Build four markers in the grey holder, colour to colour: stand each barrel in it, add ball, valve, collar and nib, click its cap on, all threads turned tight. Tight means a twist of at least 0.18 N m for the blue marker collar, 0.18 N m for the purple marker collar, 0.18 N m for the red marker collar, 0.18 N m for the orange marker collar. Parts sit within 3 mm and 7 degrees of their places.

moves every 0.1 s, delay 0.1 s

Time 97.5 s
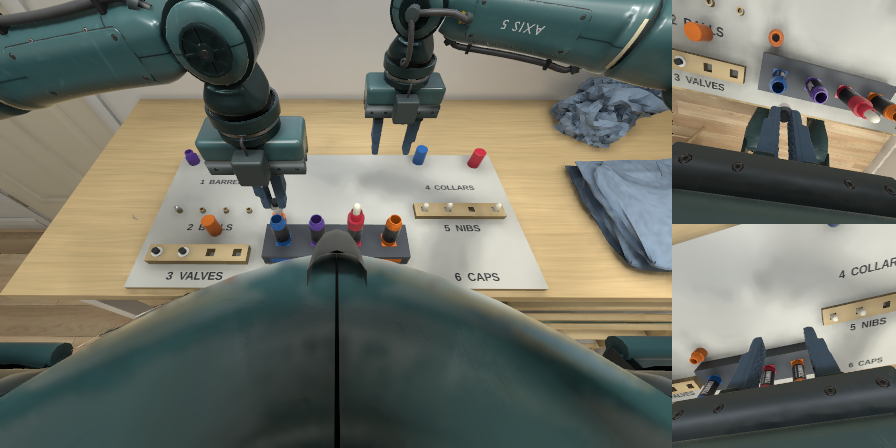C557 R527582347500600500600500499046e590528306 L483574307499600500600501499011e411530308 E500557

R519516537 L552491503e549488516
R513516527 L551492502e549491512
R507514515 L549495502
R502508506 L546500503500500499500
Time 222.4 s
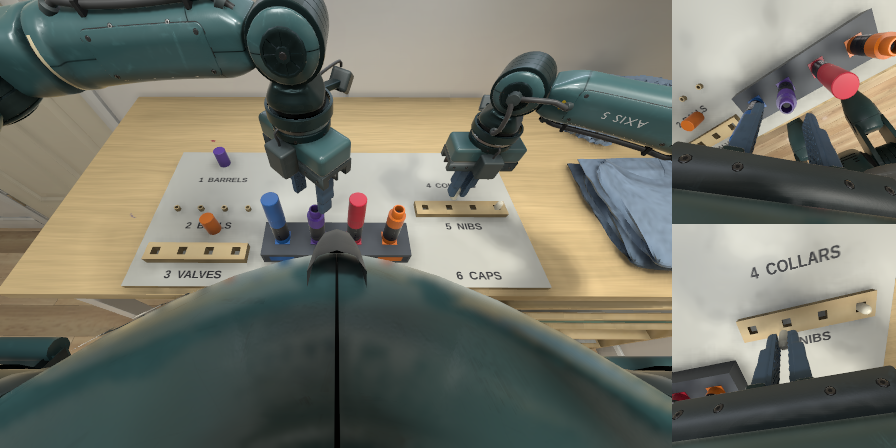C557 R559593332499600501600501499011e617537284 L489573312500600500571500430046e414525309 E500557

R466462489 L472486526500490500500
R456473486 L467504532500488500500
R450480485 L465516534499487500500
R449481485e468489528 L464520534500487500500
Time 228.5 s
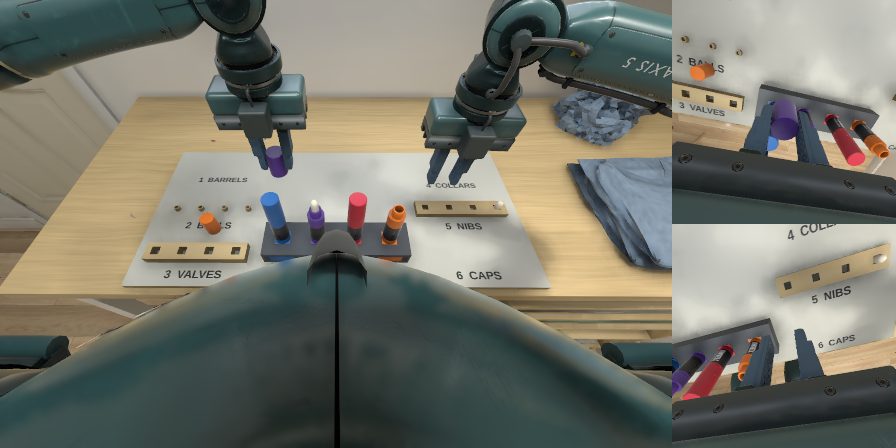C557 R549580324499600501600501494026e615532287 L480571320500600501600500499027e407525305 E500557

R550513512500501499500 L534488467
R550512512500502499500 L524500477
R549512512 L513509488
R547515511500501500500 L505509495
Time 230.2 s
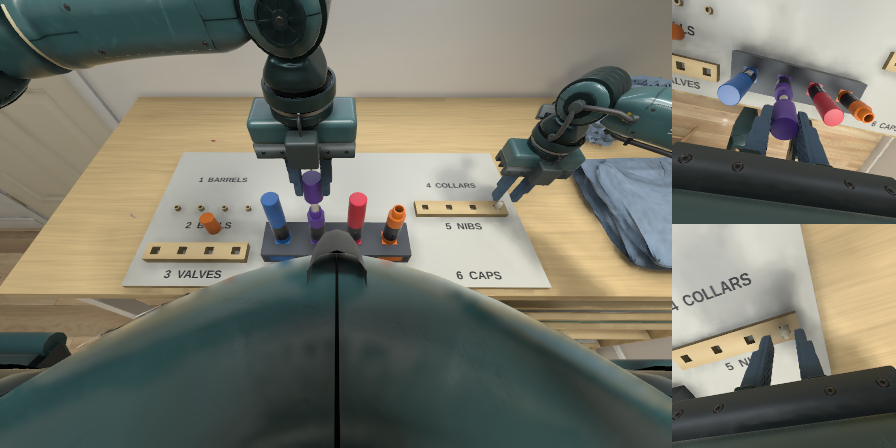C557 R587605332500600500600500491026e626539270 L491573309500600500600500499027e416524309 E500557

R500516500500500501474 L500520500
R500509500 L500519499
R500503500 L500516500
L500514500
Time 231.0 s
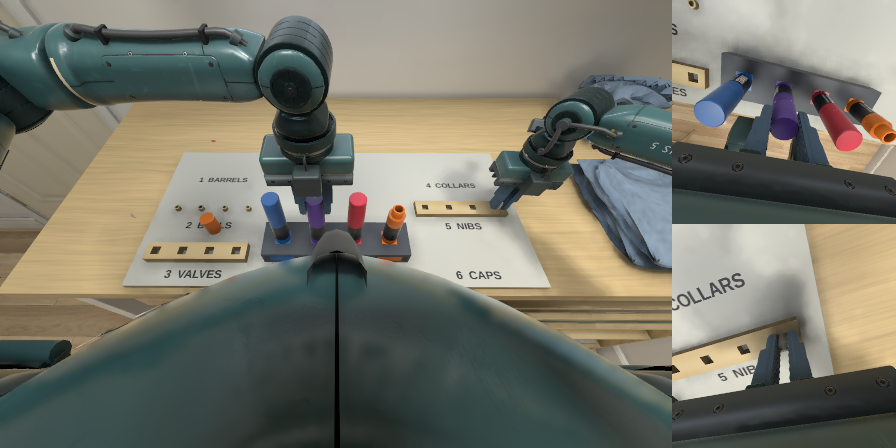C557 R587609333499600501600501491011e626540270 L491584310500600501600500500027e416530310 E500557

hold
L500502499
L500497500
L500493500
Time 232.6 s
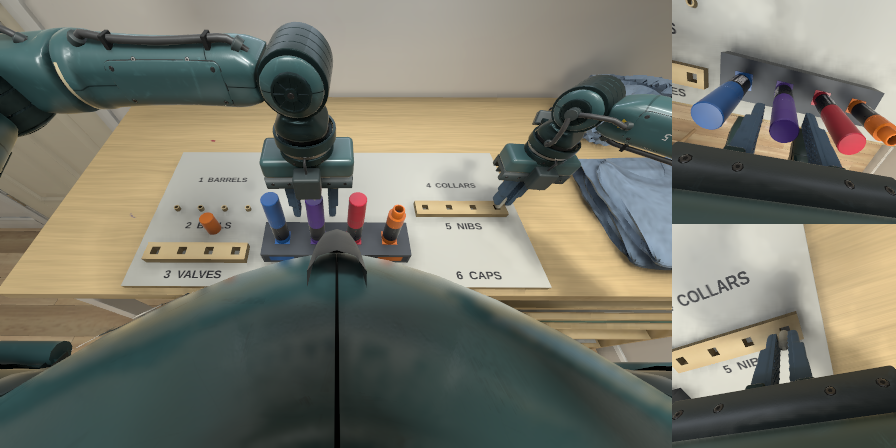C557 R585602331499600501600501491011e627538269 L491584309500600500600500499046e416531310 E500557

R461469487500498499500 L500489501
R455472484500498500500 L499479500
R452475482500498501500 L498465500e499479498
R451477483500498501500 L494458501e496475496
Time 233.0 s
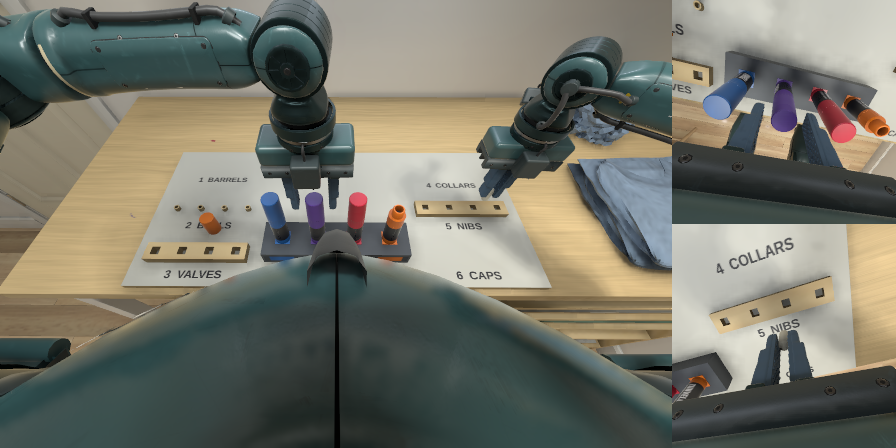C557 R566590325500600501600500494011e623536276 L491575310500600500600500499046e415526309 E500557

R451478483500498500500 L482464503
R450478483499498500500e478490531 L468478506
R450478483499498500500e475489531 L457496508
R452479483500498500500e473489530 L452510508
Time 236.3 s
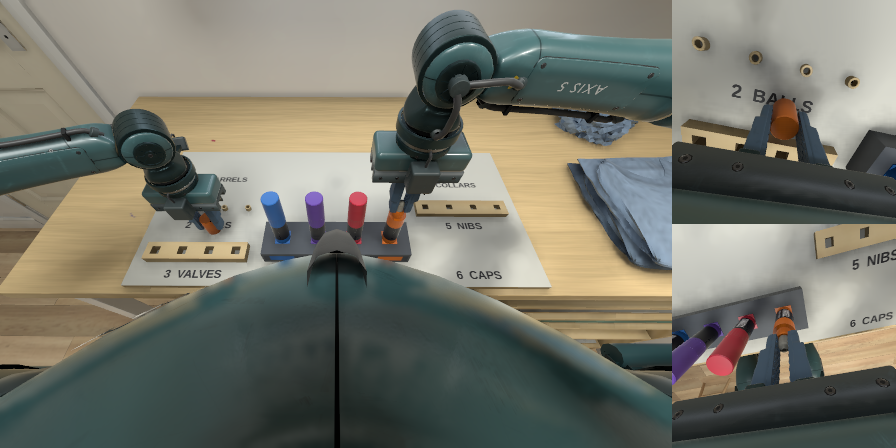C557 R525581310500600501600500499011e599532301 L436611320500600500600500499027e376542276 E500557

R500493500
R500494500
hold
hold
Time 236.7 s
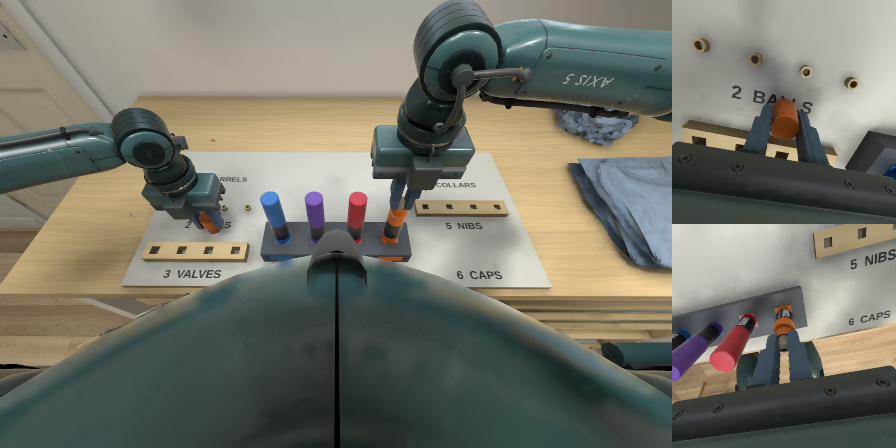C557 R525579310500600501600500499011e599531301 L436611320500600500600500499027e376542276 E500557

R500504500 L500489500
R500507500500500500515 L501476500
R500506500 L502462500
L504452499
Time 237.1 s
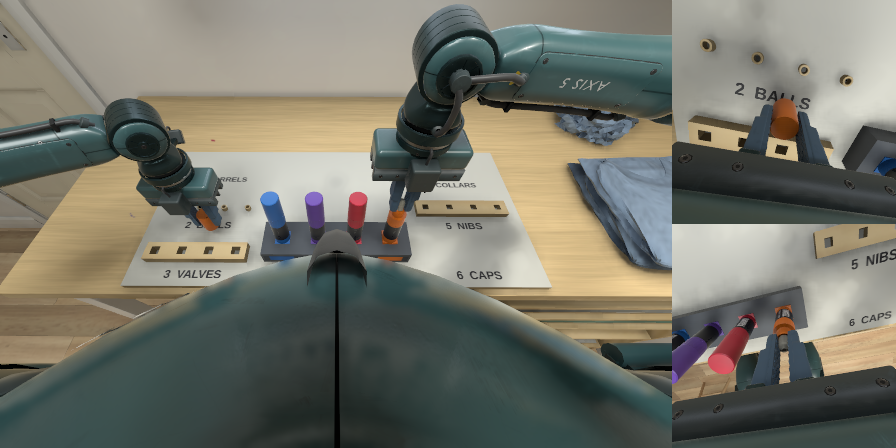C557 R525581310500600501600500499016e599532301 L436604320500600500600500499027e375539275 E500557

R500500500 L508447498e502480506
R501497500500500500520 L512447498
R501488500e501490499 L518448498
R501476500 L524451497
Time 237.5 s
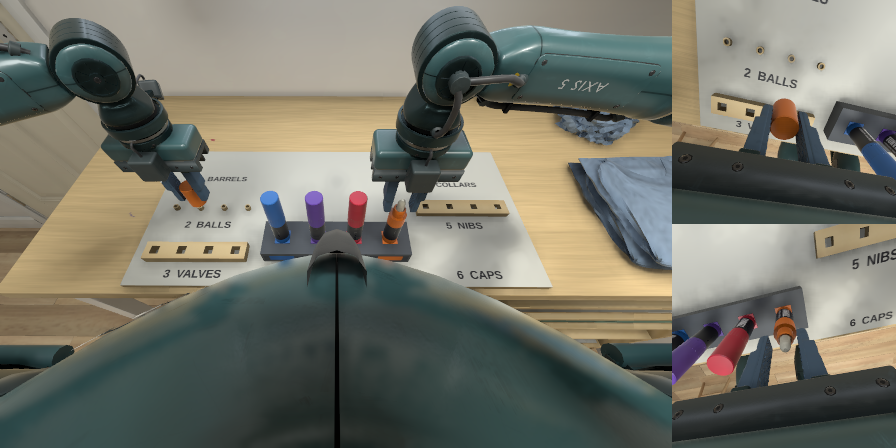C557 R525580310500600501600500499039e600530301 L440581319500600501600500499027e377530279 E500557

R505462501 L533457496
R513455502 L541465496
R530466504 L549476495
R546484505 L553487494
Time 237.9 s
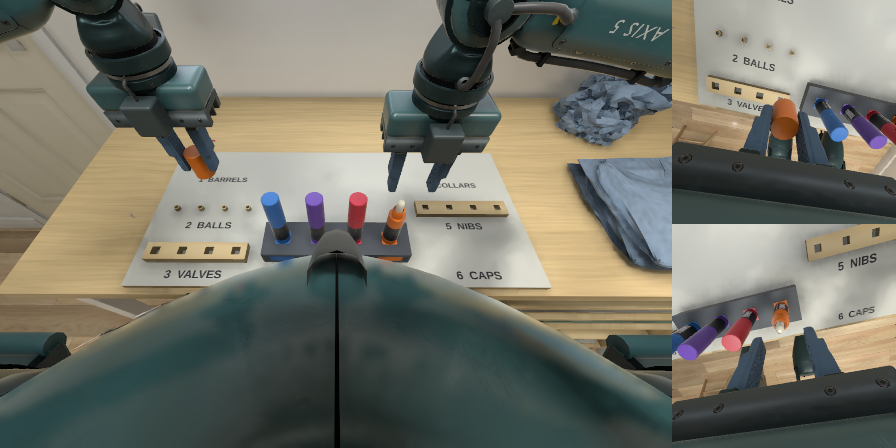C557 R529564311500600501600500499046e604523297 L455564317499600500600501499027e389523292 E500557

R555496506 L556495494
R557501506 L557501494500500499500
R557502507e534506458 L556504494e547493526
R557502507 L555504494e548493522
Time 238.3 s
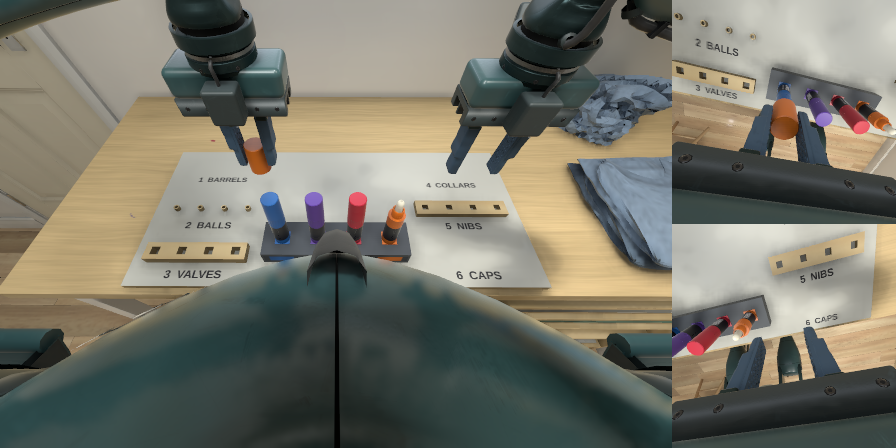C557 R553562313499600501600501499046e620526280 L479563315499600500600501500027e408520305 E500557

R556502507 L555503494500500499500e551495519
R552503506 L555503494e551496515
R538506504 L553504494e551498511
R523509502 L550505494e548500507
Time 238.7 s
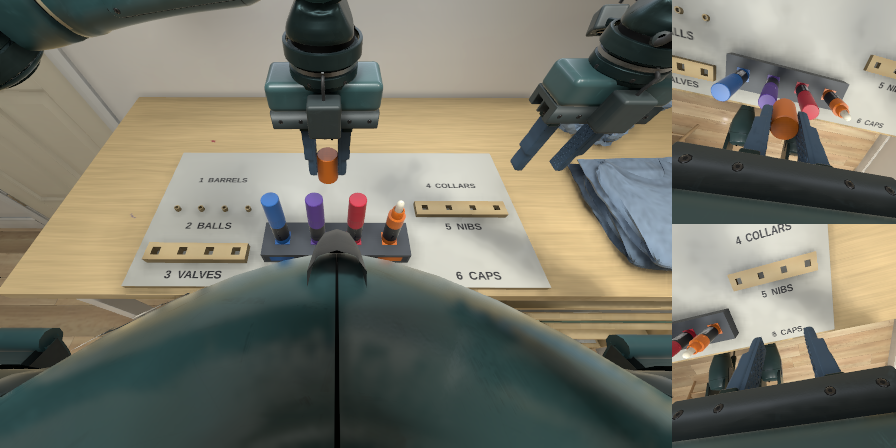C557 R575564316499600501600501499046e629529265 L503564312499600500600501500027e431518312 E500557

R510507502 L546507495e545499503
L542509495
L531512496
L519514498
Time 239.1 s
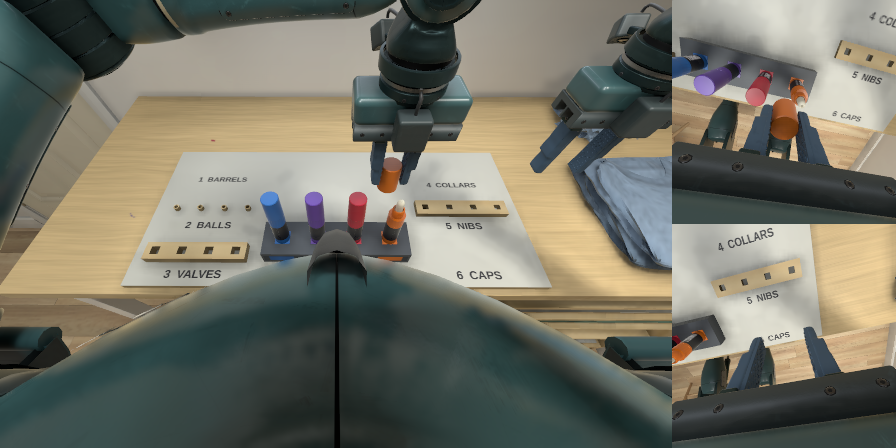C557 R579566317500600501600500499046e629529263 L522567309499600500600501500027e448519313 E500557

L508509500
L502503500
L500500500499500500500
hold
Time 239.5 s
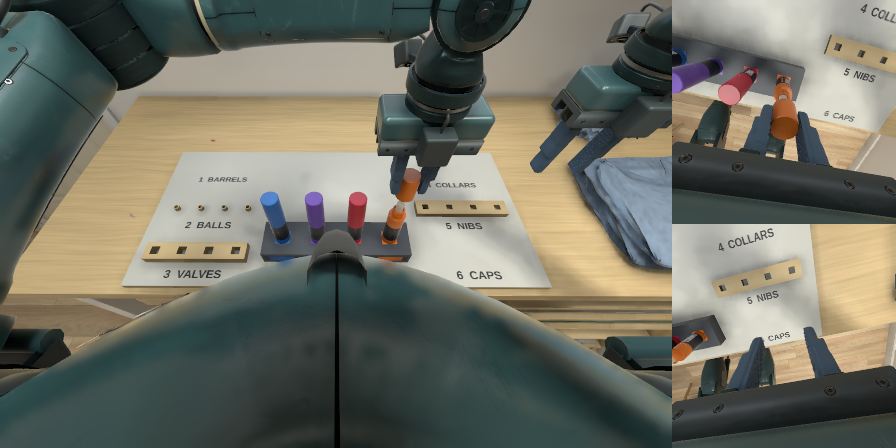C557 R579566317500600501600500499046e629529263 L525570309500600501600500500027e450520313 E500557

hold
L499506499
L498513498
L499518499
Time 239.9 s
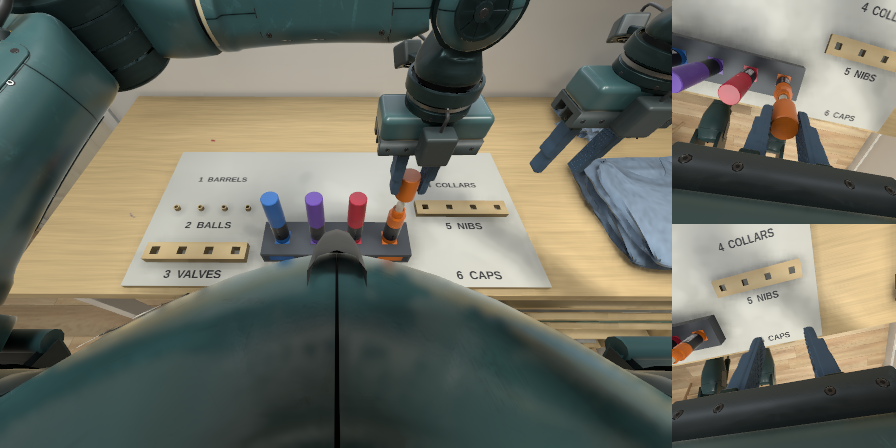C557 R579566317500600501600500499046e629529263 L525572309500600500600500500027e450522313 E500557

L500520500
L500519500
L500516500
L500513500
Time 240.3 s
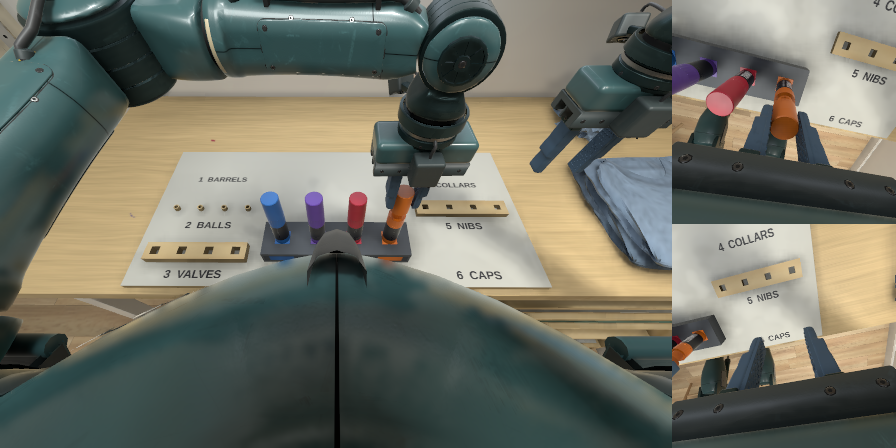C557 R579566317500600501600500499046e629529263 L525580309500600500600500500027e449526314 E500557

L500511500
L500510500
L499511499
L500511499
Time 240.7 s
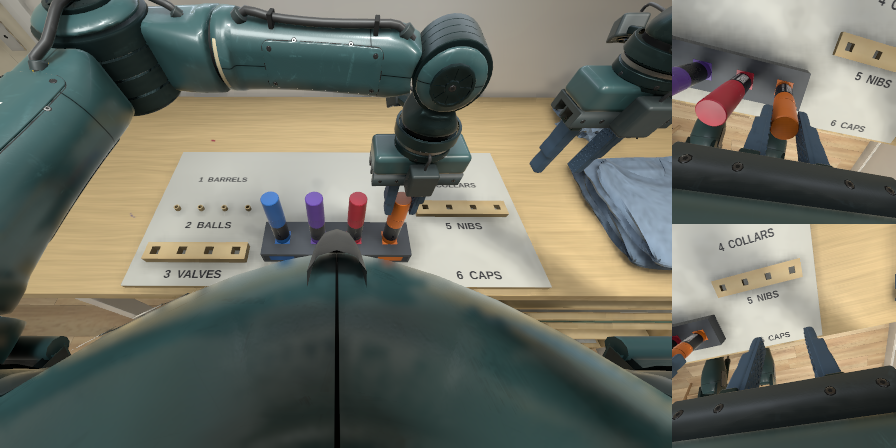C557 R579565317500600501600500499046e629529263 L525583309500600501600500500027e450527314 E500557

hold
L499503500
L499497499
L500493499
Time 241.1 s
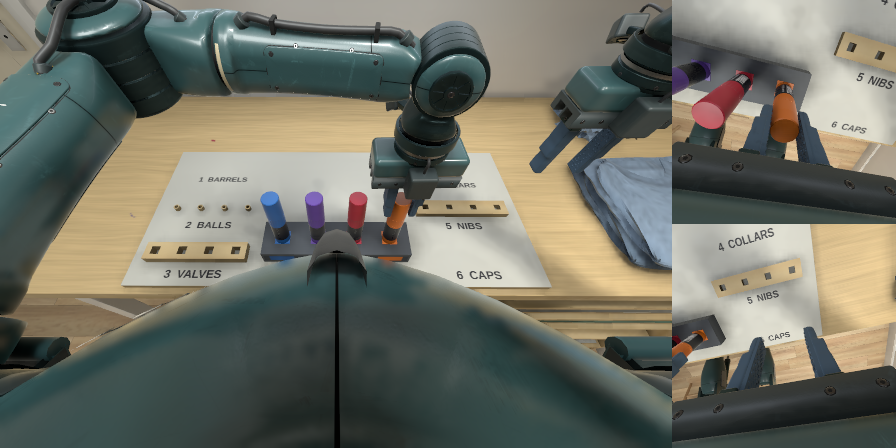C557 R579566317500600501600500499046e629529263 L525584309500600500600500500027e449527314 E500557

L500490499
L500493500
L500497500
hold
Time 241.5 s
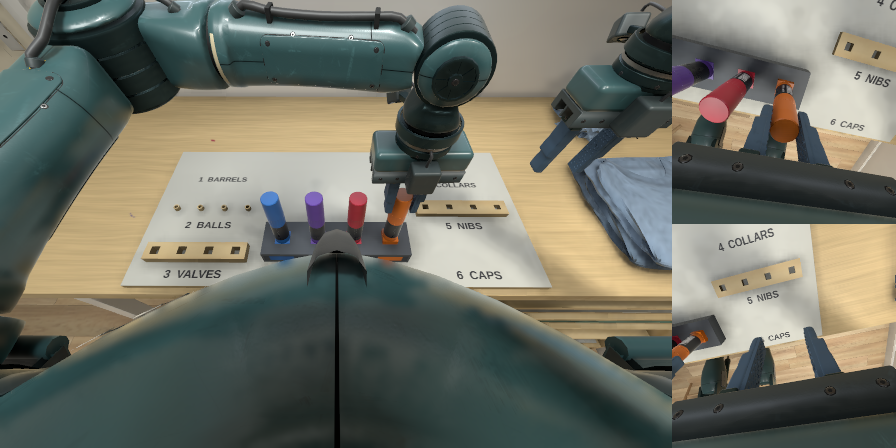C557 R579565317500600501600500499046e629529263 L525581309500600500600500500027e449526314 E500557

hold
L500504499
L500509499500500500519
L500508500
hold
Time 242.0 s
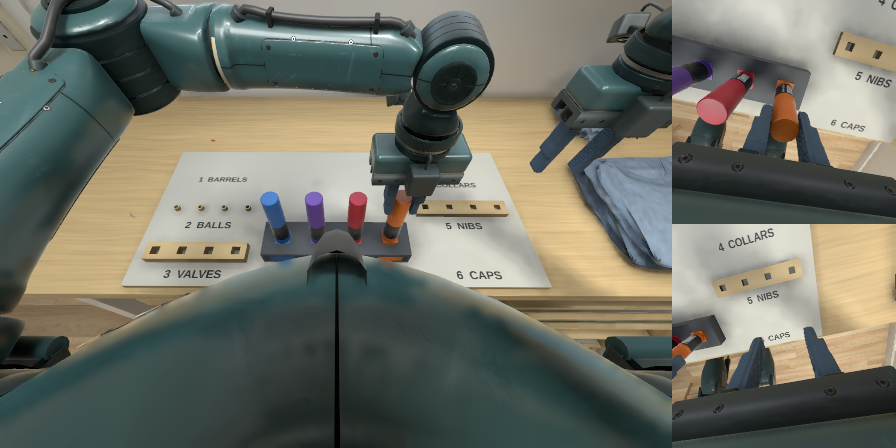C557 R579565317500600501600500499046e629529263 L525584309500600500600500500037e450528314 E500557

hold
hold
L500499500
L500496500e498496500
L500487500e500489499
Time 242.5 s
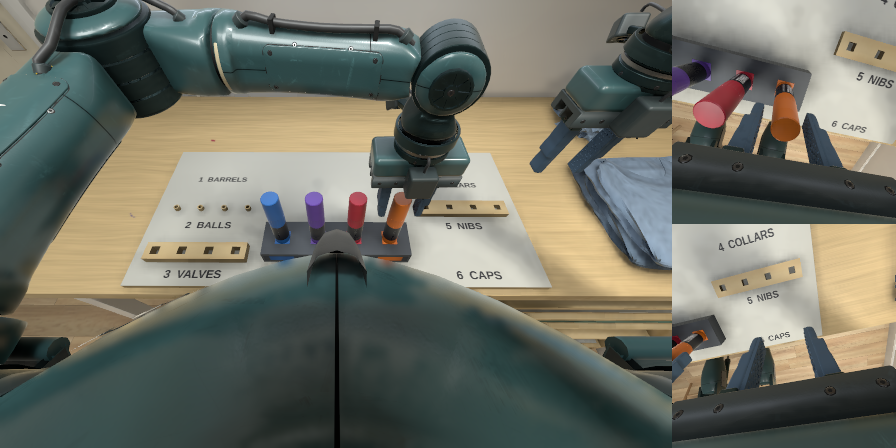C557 R579566317500600501600500499046e629529263 L525584309500600500600500500046e449527314 E500557

L499477500
L496463500
L491454500
L476459500
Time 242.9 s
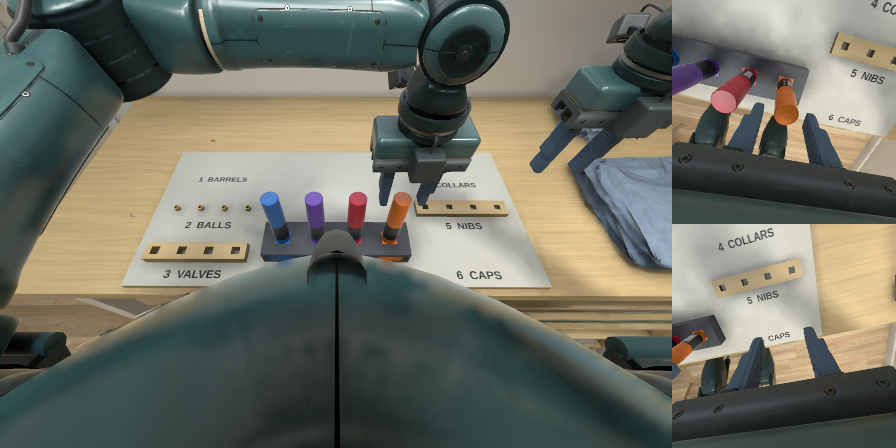C557 R579566317500600501600500499046e629529263 L524571309500600500600500500046e448519313 E500557

L462470500
L451484500
L445495499e446500494
L443501499e444503490
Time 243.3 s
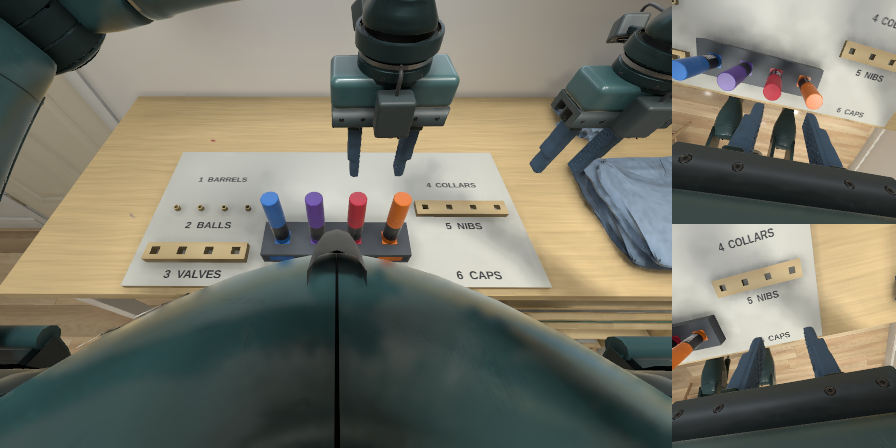C557 R579566317500600501600500499046e629529263 L507560309500600500600500500046e429517311 E500557

L443502500e446506486
L443502500e446507481
L443501499
L443501499
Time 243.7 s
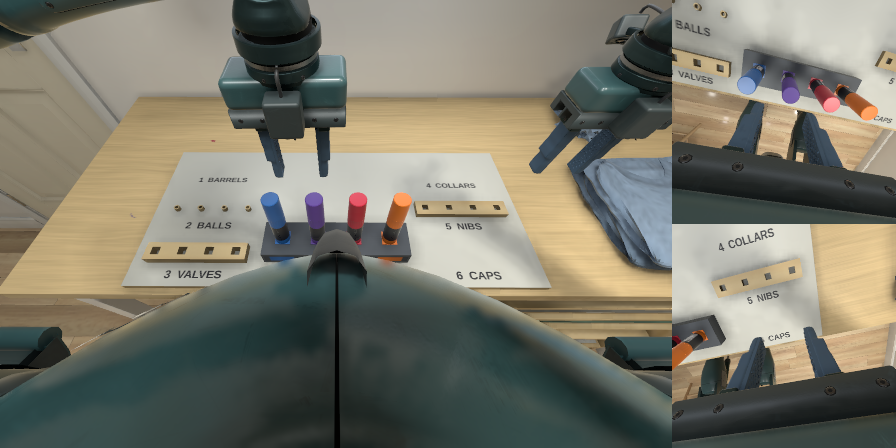C557 R579566317500600501600500499046e629529263 L482561309500600500600500500046e405519303 E500557

L444501500500500501500
L444501500
L444502499
L446504499
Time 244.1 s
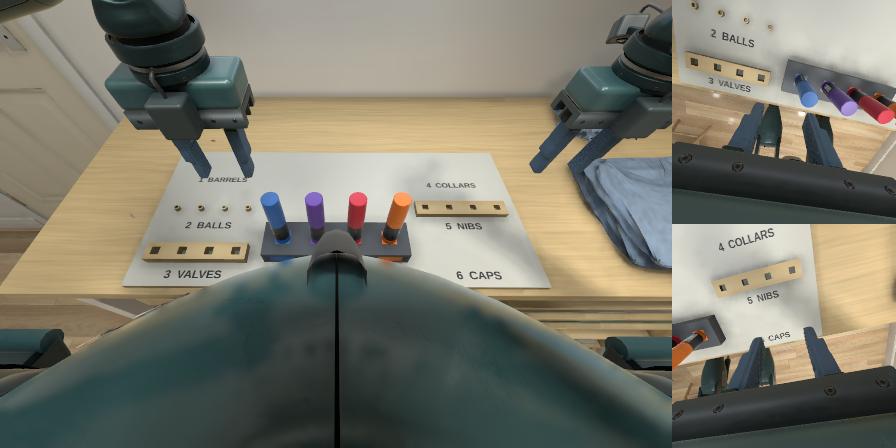C557 R579566317500600501600500499046e629529263 L458561309500600500600500500046e384524288 E500557

L451507500
L467512500
L483515500
L494511500
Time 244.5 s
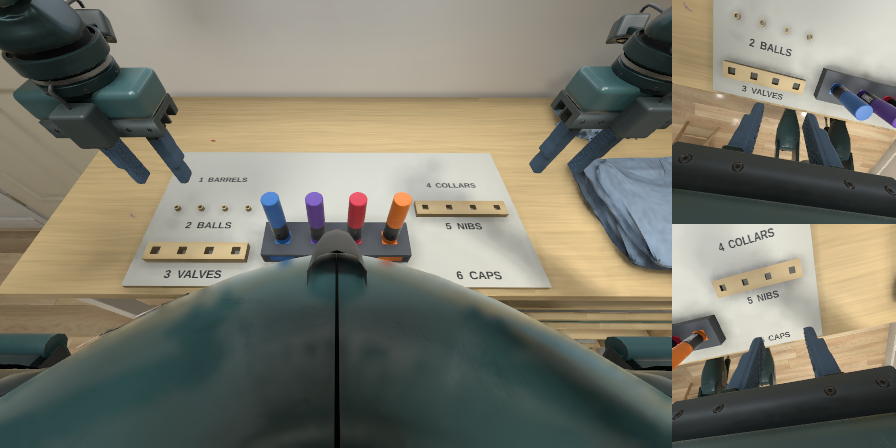C557 R579566317500600501600500499046e630529263 L441565309501600500600499500046e375528275 E500557

hold
hold
hold
hold
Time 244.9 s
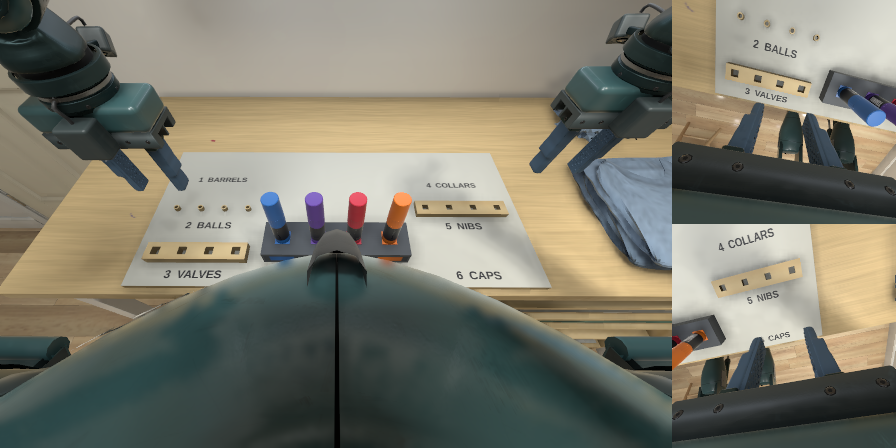C557 R579566317500600501600500499046e629529263 L440567308500600500600500499046e374529274 E500557

hold
hold
hold
hold
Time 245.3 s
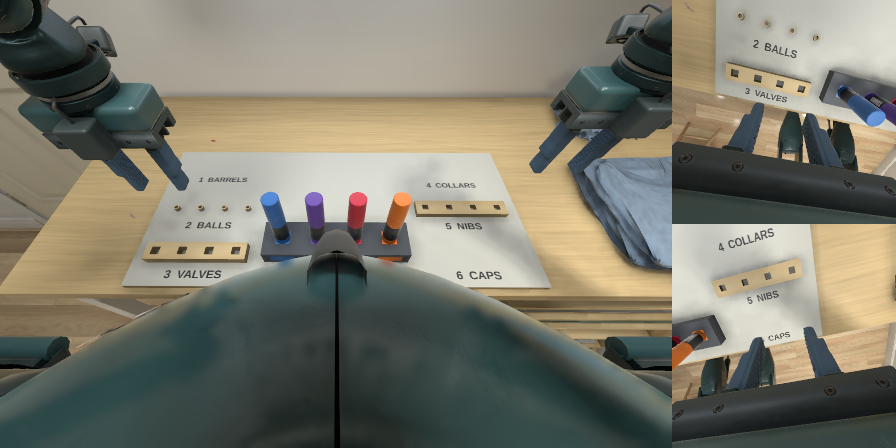C557 R579566317500600501600500499046e629529263 L440567308500600500600500500046e374529274 E500557

hold
hold
hold
hold
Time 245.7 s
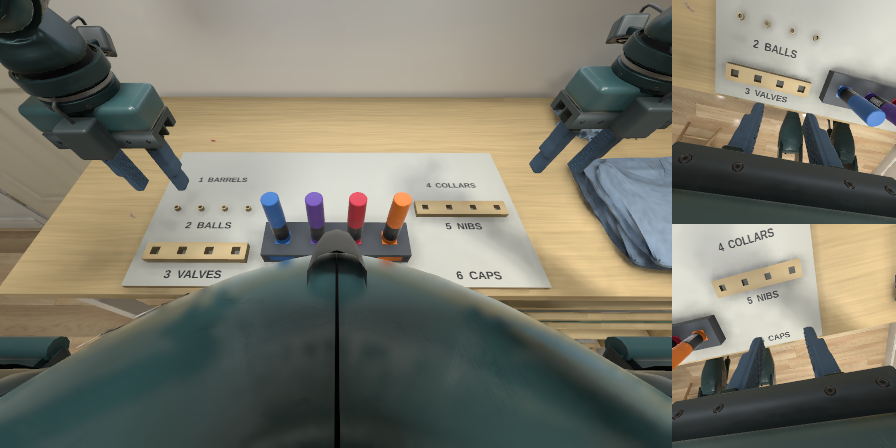C557 R579566317500600501600500499046e629529263 L440567308500600500600500500046e374529274 E500557

done
